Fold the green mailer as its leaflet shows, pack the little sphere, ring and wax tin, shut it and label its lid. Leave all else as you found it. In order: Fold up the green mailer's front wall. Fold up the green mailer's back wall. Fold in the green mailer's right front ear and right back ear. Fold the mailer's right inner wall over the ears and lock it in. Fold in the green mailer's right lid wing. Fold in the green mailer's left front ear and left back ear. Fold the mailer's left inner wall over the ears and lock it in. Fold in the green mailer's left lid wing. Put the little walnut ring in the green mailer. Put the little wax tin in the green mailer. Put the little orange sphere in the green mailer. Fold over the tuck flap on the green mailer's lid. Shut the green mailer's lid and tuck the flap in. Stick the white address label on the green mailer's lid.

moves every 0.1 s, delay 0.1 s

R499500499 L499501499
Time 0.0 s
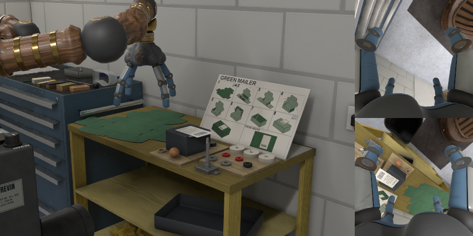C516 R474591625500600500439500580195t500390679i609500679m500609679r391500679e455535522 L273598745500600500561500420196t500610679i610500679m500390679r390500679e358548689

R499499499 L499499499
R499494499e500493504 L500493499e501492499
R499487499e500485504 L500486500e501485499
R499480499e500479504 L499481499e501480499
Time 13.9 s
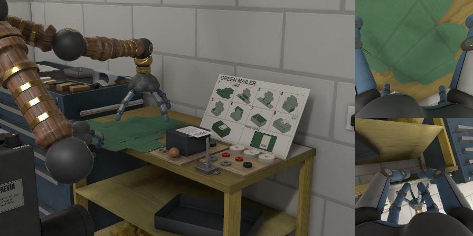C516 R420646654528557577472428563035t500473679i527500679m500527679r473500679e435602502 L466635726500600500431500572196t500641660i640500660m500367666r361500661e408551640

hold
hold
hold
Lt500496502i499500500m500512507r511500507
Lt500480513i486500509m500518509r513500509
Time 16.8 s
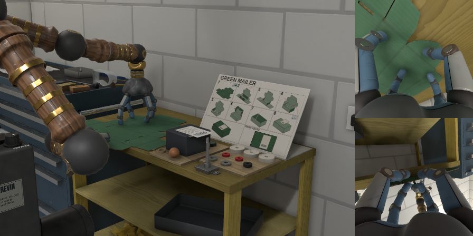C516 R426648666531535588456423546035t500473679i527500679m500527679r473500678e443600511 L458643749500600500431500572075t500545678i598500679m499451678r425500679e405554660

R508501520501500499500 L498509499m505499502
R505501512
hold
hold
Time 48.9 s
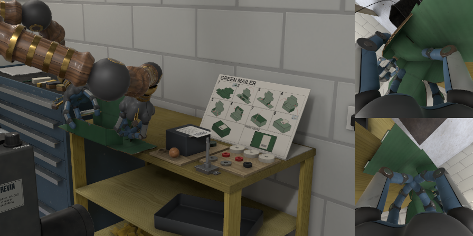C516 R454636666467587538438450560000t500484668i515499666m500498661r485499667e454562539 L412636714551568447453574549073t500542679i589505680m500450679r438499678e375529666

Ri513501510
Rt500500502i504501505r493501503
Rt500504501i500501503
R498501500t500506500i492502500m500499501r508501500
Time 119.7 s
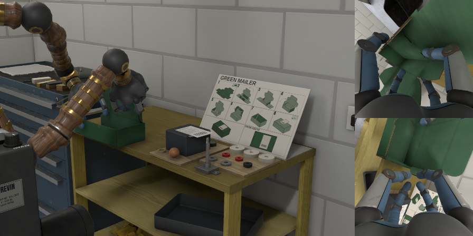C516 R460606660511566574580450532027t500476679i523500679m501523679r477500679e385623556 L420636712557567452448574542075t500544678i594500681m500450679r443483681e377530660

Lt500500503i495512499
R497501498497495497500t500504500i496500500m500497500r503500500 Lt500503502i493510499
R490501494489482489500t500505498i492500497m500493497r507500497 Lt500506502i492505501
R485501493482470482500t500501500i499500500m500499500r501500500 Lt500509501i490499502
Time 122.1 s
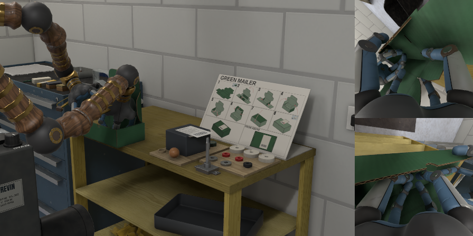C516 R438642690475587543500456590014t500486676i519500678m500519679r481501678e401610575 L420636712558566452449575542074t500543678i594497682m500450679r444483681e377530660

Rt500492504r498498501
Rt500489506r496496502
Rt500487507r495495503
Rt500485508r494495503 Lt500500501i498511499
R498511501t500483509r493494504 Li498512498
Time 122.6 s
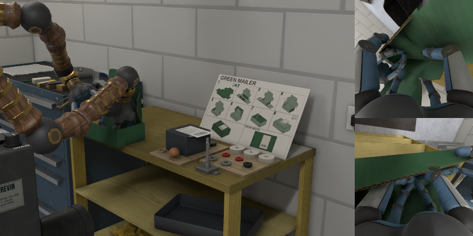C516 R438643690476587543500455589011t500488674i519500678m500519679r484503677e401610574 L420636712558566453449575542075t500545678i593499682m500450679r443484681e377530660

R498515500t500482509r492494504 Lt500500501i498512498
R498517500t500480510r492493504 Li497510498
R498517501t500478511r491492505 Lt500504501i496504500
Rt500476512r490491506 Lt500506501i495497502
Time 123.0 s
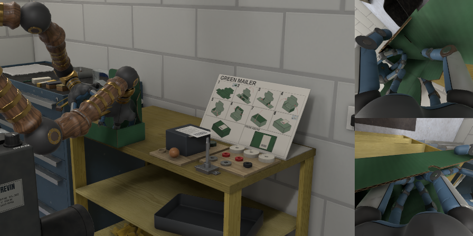C516 R438643689476587544500455589011t500488674i519500678m500519679r484503676e401611574 L420636712558566453449575542074t500543679i593513679m500450679r443483681e377531660

Rt500474512r489491506
Rt500473512r488490506
Rt500471513r487490506 Lt500486500i504501499m500507502r485500500
Rt500470513 Lt500488502i506502499r484500501
Rt500469513r486490506 Li508503498m500508501r482500501
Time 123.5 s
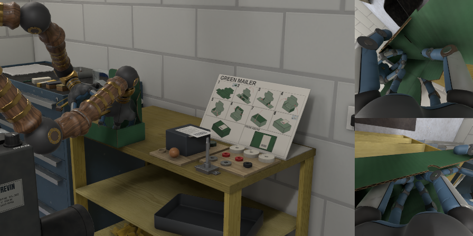C516 R438643690476587544500455589012t500487675i519500678m500519679r484502677e401610574 L420636712558566452449575542072t500542679i593511680m500451679r441483681e377531660

R498519500t500468513r485490506 Li503496499m500511499r491507499
Rt500467513 Li500491500m500511499r498512499
Rr484490506 Li498490501m500509499r500512499
Rt500466512r483490506 Li499493500r502509498
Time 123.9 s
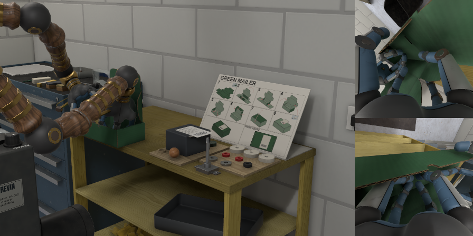C516 R438642690476587544500455589013t500486675i519500678m500519679r483501678e401610575 L420636712558566452449575542049t500531680i598508679m500463680r426489681e377531660

Rt500466512 Li500496500
Rt500465513r483490507 Lr501503499
Rt500465513r482491507 Lr500502500
Li500499500
Rt500464512r482492507 Lr500501500
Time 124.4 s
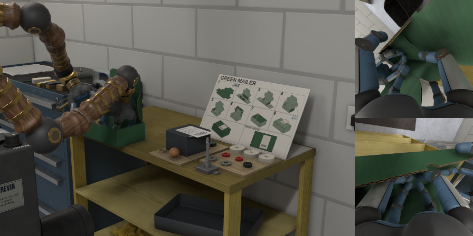C516 R438642690476587544500455589015t500485676i519500678m500519679r482499678e401610575 L420636712558566452449575542044t500531680i597500679m500467679r427500679e377531660

Rr481492507
hold
Rt500464513r481493508
Rt500464513r480493508 L501502500
Rr480494508 L502502501
Rr479494508
hold
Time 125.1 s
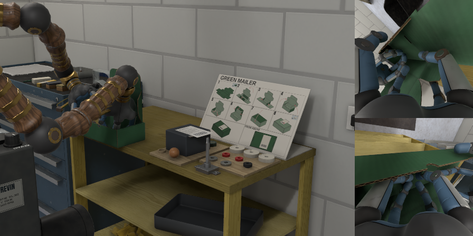C516 R438642690476587544500455589015t500484676i519500678m500519679r482498678e401610575 L420636712558566452449575542044t500531680i597500679m500467679r427500679e377531661

Rt500463512r479495508
Rt500463513r478495509
L498498503505503504500
Rr477496509 L494494508511506510500e506490485
Rt500463513 L493494509514506513500
Rr476497509 L493498507514503513500
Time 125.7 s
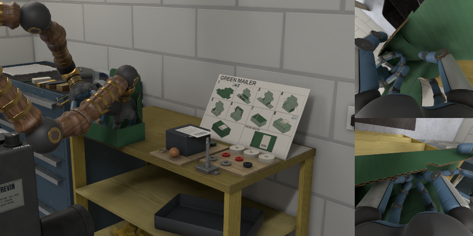C516 R438642690476587544500455589016t500484676i519500678m500519679r482498678e401610575 L418635714551573455446568550044t500531680i597500679m500467679r427500679e378530657

L491503503513501511500
L489506499513500509500
Rr475498509 L491507498510499507500
Rt500462512
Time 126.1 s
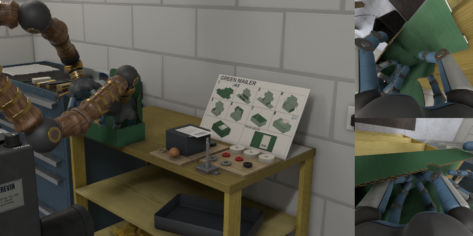C516 R438642690476587544500455589015t500484676i519500678m500519679r482499678e401610575 L414636716536588470438547563044t500531680i597500679m500468679r427500679e381529644

Rr474498509
hold
Rt500461512r473499509 Lt500493499i495500500m500503500r505500500
Lt500494499i481500503r512500502
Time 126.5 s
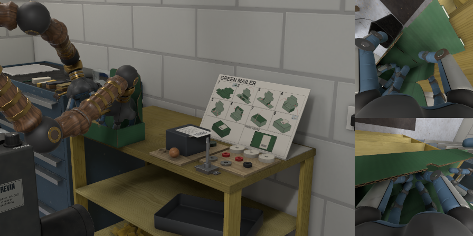C516 R438642690476587544500455589015t500484676i519500678m500519679r482498678e401610575 L413637716534590474436543564044t500531680i597500679m500468679r427500679e382530640

Lt500497499i481500503r508500503
Rt500461513r472500510 Li481500502r507500503
Li481500501r507500503
Lt500501500i481500500r508500503
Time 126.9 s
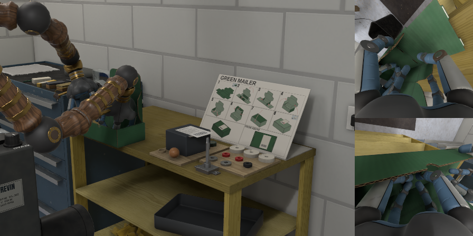C516 R438642690476587544500454589016t500484676i519500678m500519679r482499678e401610575 L413636716534590474436543564037t500526679i580500682m500470679r435500682e382530640

Rr471500510 Li481500499r509500501
Li481500498
Rt500460513r471500510 Li482500498
Li483500498
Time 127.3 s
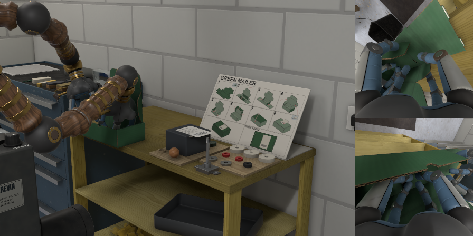C516 R438642690476587544500454589016t500484676i519500678m500519679r481500678e401610575 L413636716534590474436543564037t500527679i563500682m500470679r440500684e382530640

Lr505500500
hold
Rr471499509
hold
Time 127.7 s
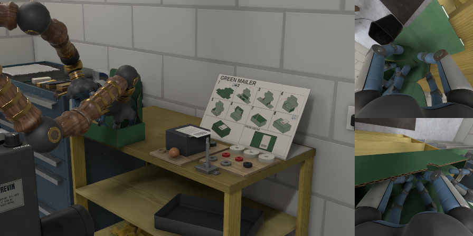C516 R438642690476587544500454589016t500484676i519500678m500519679r481500679e401610575 L413636716534590474436543564037t500527679i551500681m500470679r441500684e382530640

hold
Li497500498r497500498
Rr472497509 Li491499501r519500497
Lr519500497
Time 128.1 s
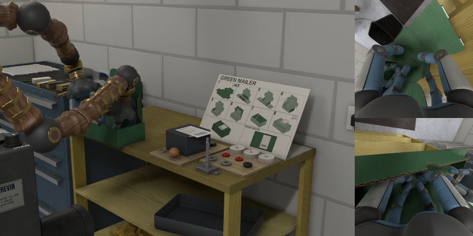C516 R438642690476586544500454589016t500484676i519500678m500519679r479502679e401610574 L413636716534590474436543564037t500527679i550500680m500470679r441500684e382530640

hold
Rr473496509 Li495498500r509500498
Li498497500r502499500
Rr473495509 Li499497500r502498500
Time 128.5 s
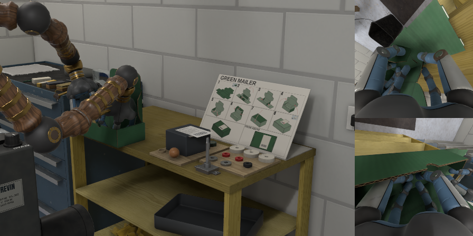C516 R438642690476586544500454589016t500484676i519500678m500519679r479502679e401610574 L413636716534590474436543564037t500527679i544500682m500470679r454500683e382530640

hold
hold
L500501499500500499500
Rr474494509 L500500498
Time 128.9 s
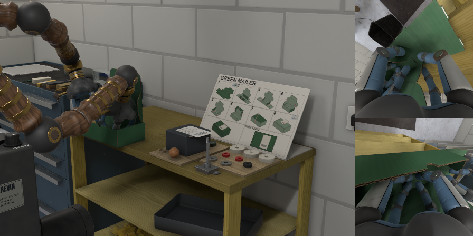C516 R438642690476586544500454589016t500484676i519500678m500519679r479501679e401610574 L413636716534590474436543564037t500527679i544498682m500470679r454499683e382530640

L500500497500500498500
L500500497e501493500
L499500497500500498500
Rr474493509 L499500497
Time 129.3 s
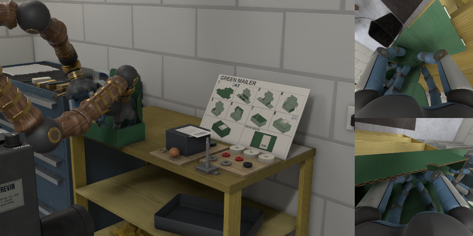C516 R438642690477586544500454589016t500484676i519500678m500519679r480501679e401610575 L412636715536590474437544564037t500527679i544499682m500470679r453499683e382529640

L499500496500500498500
hold
L500501498
Rr475493508
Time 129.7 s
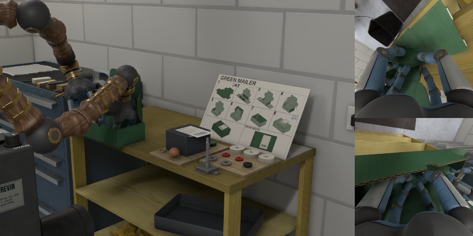C516 R438642690476586544500454589016t500483676i519500678m500519679r480501679e401610575 L412636714538589474438545564037t500527679i544499682m500470679r453499683e382528639

Rr475492508
hold
Lt500499499i490501496m500501499r513501495
L501501499t500495498i483501494m500508497r520501493
Lt500489495i475501490m500516493r528501489
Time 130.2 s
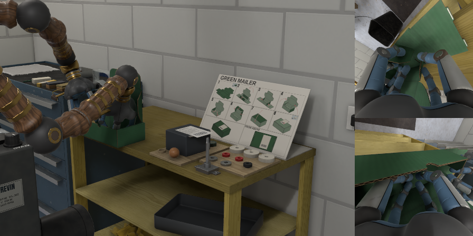C516 R438642690476586544500454589016t500483676i519500678m500519679r480501679e401610575 L412636714538589474438545564037t500527679i543499682m500471679r455499683e382528639

Rr475491508 Lt500483491i470500486m500525487r531499485
Rr476491508 Lt500487492
Lt500511505i507499506m500488506r493499506
Li515499510m500480510
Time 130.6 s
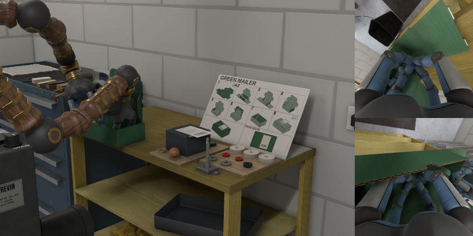C516 R438642690476586544500454589016t500483676i519500678m500519679r480501679e401610575 L412635713538589474438545564000t500511671i514501670m500492669r486501669e382528639

Li513499508
L501502499m502487506r492499504
Rr476490507 Li501500500m503491504
L501501498m504493503r497498501
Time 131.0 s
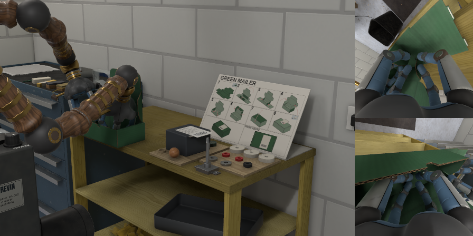C516 R438642690476586544500454589016t500483676i519500678m500519679r480501679e401610575 L412635714538589474438545564033t500527679i527500679m498474678r473501679e382528639

Rr477490507
Lm504497501r500498500
Rt500462512 Lm504499501
L500501499m505500500r501498500
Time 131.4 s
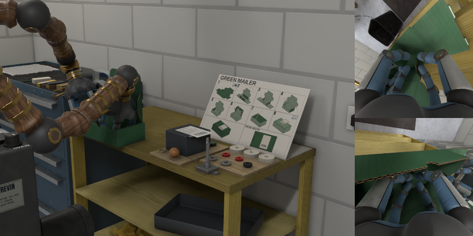C516 R438642690476586544499454589016t500483676i519500678m500519679r479501679e401610575 L412635713538589474438545564039t500527679i527500679m498469680r470501680e382528638

Rr478489507 Lm505501500r502498500
Lm505501500
Rr479489507 Lm505502500r503498499
Lm505502499
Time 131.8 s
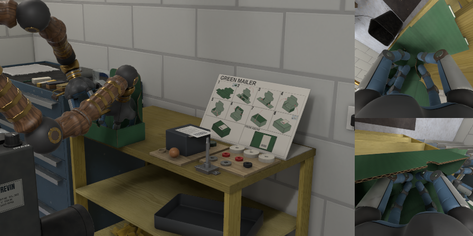C516 R438642690476586544499454589017t500483676i519500678m500519679r479501679e401610575 L413635713538589474438545564038t500527679i527500679m499470680r470500680e382528638

Lr503498498
Rr480489507 Lr503498498
Lm505500500r503498498
hold
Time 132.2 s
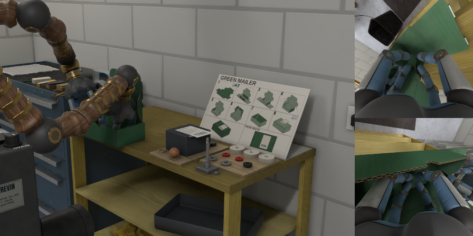C516 R438642690476586544499454589017t500483676i519500678m500519679r479500679e401610575 L413635713538589474438545564035t500527679i527500679m500473679r472500679e382527638

Rt500463512
Rr481489507 L501502498500500499500
L504501497503500497500
L506499496505501496500r501499500
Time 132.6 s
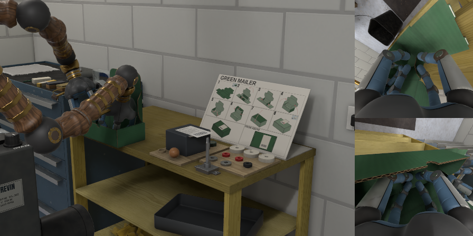C516 R438642690476586544499454589017t500483676i519500678m500519679r479500679e401610575 L413635713539588475438546564034t500527679i527500679m500473679r473499678e382527638

Rt500464512 L508499492502501498500
Rr482488506 L509500491499500501500
L510500490497500503500m500499500r500498500
L510500491496501504500m497500500r499498500e500495501
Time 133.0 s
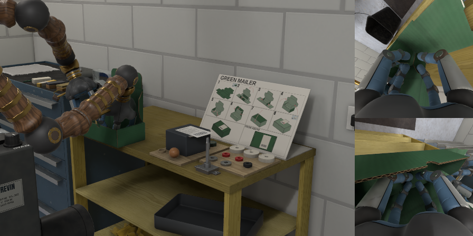C516 R438642690477586544499454589017t500483677i519500678m500519679r479500679e401610575 L416634711541588477439545565035t500527679i527501679m504473679r474500678e383527634

L511501490497501503500m496500500r499498501e500495500
Rt500465512r483488506e498502499 L512501489498500501500i500498501e501496497
L513502488r498498501e501497494
L514503488i500496501
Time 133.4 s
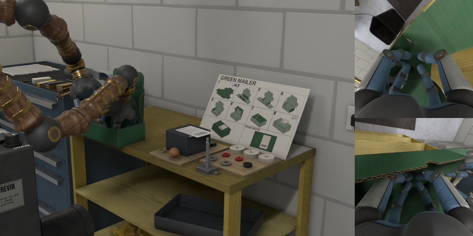C516 R438642690476587544499454589017t500483677i519500678m500519679r479500679e401609575 L420633706538589473438546564035t500527679i527502679m501473679r474500679e383525633

L514503490
Rr484488506 L511504492i502497501r497498501
L506504496i502498500r497499501
Li502499500
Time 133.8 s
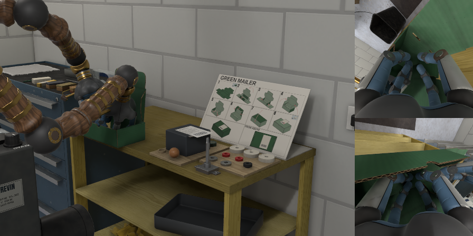C516 R438642690476586544499454589017t500483677i519500678m500519679r479500679e401610575 L425634702538588473438546563035t500527679i526499679m500473679r474499679e383526630

Rr484487506 Li503500500r497500501
Rt500466512r485487506 Lr496500501
Li503501501
hold
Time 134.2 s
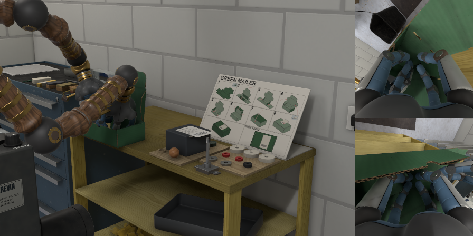C516 R438642690476586544500454589017t500483677i519500678m500519679r479500679e401610575 L426634702538588473438546563035t500527679i527498679m500473679r474499679e383526629

Li502502501r496501501
Rr485487505
L499499502t500503500i505502500m500497500r493501500
Rr486487505 L494485506502501499500t500509500i511502500m500491500r487501500
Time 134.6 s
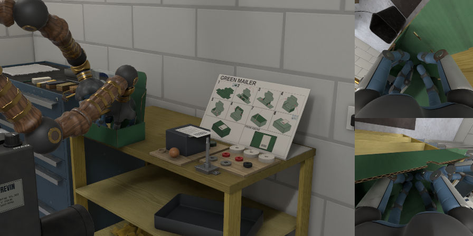C516 R438642690477586545500454589017t500483677i519500678m500519679r479500680e401610575 L426634702538588473438546563035t500527679i528499679m500473679r473499679e383526629

Re498501499 L487470510505501496500t500514500i518501499m500486500r479501500e501478493
Rt500467512e498501500 L478466508509500494500t500517500i524501499m500483500r474501499e501473483
L468471503512499492500t500517500i519500500m500482500r472501498
Rr487487505 L457480495515499491500t500516500i514499501m500482500r484500500
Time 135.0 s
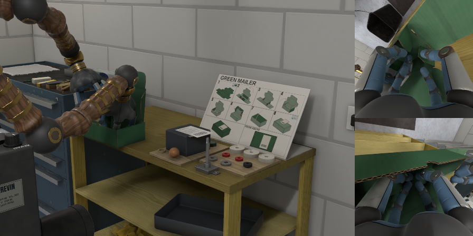C516 R438642690476586544500454589017t500483677i519500678m500519679r479500679e401610575 L420623705543588480441544567061t500541679i544501678m500460679r455500678e384519625

Re497502499 L450489490516499490500t500511500r495500501e496513455
L445505486515499490500r503500501e495530459
L445520485513500490500i501500500e493544470
Rr488486504 L457527492512499491500e489557474
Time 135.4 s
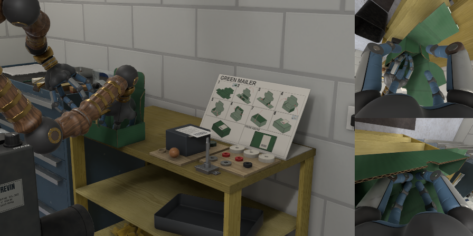C516 R438642690476586545500454589016t500483677i519500678m500519679r479501679e401610575 L399618702556583501445536575094t500557679i557500679m500443679r440500678e382523607

Rt500467512 L471527502512498491500e484565476
L481528508514496491500e477567474
L488528514518494490500e470566468
L496527519521492489500e462564464
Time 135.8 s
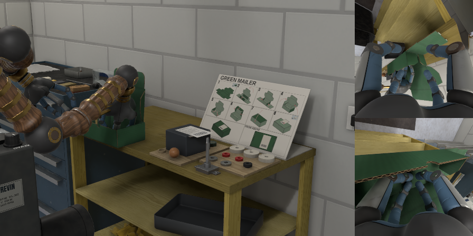C516 R438642690476586544500454589016t500483677i519500678m500519679r479500679e401610575 L386628702566573518447528580095t500557679i557500679m500443679r442500678e375550596

Rr489486504 L503526523522491489500e456561464
L506523523520491490500e452556467
Rt500468512 L504515514513494494500e467535479
Le487511491
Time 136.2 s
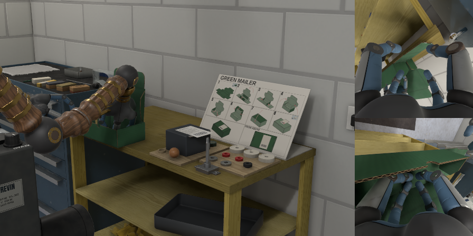C516 R438642690476586544499454589016t500483677i519500678m500519679r479501679e401610575 L386637712572553545441512580095t500557679i557500679m500443679r443500678e357577582

Rr489485503 L501503500
Rr490485503
hold
hold
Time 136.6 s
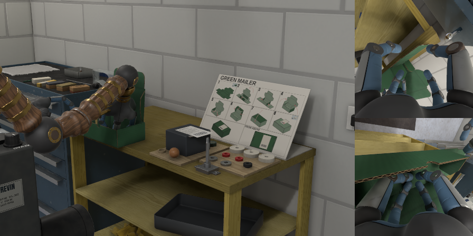C516 R438642690476586544499454589016t500484677i519500678m500519679r479500679e401610575 L386638713572549549440509579095t500557679i557500679m500443679r443500678e354580580

L512502511502499498500e489515502
Rr491485503 L522502521504499496500e478530505
L521503520503500497500e477530507
Rt500467511 L515500515502500498500e481524507
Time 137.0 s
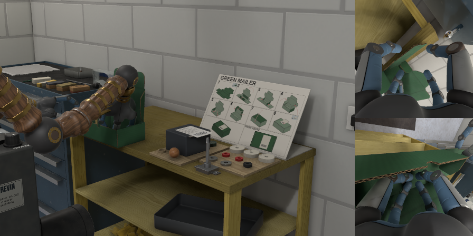C516 R438642690476586544499454589016t500484677i519500678m500519679r479500679e401610575 L392639719573545551439509579095t500557679i557500679m500443679r443500678e349587581

L509490509501501499500e484519505
L504480504499502499500e488515505
Rr492485503 L503474502496504499500
L504472501494505499500
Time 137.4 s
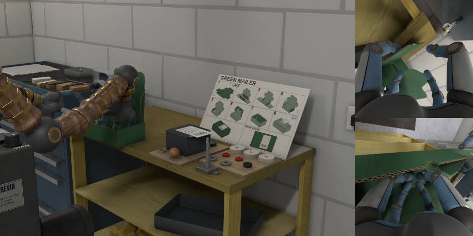C516 R438642690476586544500454589016t500483676i519500678m500519679r479500679e401610575 L396632722575545549441510580095t500557679i558500679m500443679r443500678e342596583

L506472501492505498500e517492518
L507474500490505496500e521489520
L509475498487503494500i497500499e524485520
Rr493485503 L511478497484501493500i496500499e526480520
